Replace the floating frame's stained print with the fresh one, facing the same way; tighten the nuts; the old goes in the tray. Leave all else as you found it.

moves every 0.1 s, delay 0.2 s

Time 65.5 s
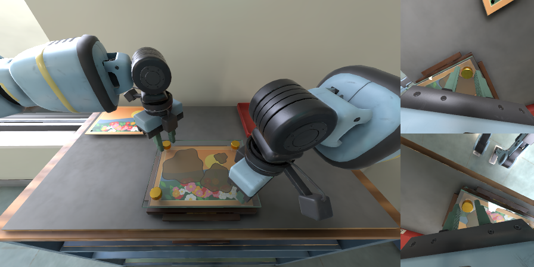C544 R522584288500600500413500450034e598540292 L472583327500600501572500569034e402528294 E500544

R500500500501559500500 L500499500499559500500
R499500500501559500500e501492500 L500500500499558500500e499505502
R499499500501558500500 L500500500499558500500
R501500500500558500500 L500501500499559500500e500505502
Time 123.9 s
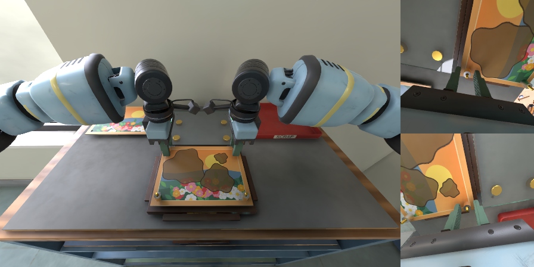C544 R522589325500600500500500600029e592541295 L471589327500600500500500400030e401539296 E500544

R500501500500500500482 L500500500500500500482
hold
R500500500
L500500500500500500495
R500499500 L500499500
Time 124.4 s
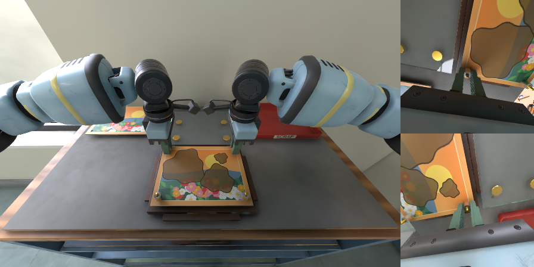C544 R522589325500600500500500600015e592541295 L471589327500600500500500400015e401539296 E500544

R500494500500500500495 L500494500
R500487500 L500487500
R499476500 L500477500
R502469499e500481498 L497469499e499483498
R518472494e502487498 L482472494e486484492
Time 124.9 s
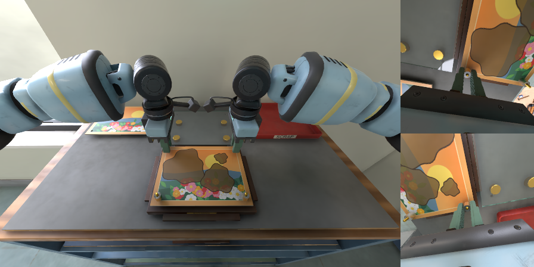C544 R522587325500600500500500600015e592540294 L471586327500600500500500400015e401538296 E500544

R535482489e530493484 L466482490e471491484
R543498486e541498478 L458497487
R542511487 L459511486
R533528490 L468528490
